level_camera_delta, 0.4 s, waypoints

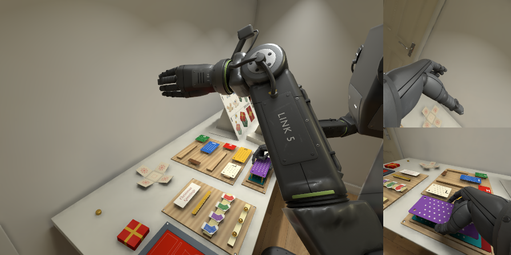R 302 445 607, -31 81 -50, -84 0 54, 37, tips 13 6 104, 13 73 105, 5 37 59, -8 34 53, -18 33 48. L -20 73 442, -29 27 92, 96 1 30, 81, tips 13 10 103, 18 -89 104, 3 -89 105, -11 -90 102, -24 -88 86. Base. Camera 1296, 1 42 91, 100 -2 0

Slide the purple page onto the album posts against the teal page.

R499507498500500500485t500502500i500497500m500500500r500500500l500500500 L500500500500500500500 B500500500
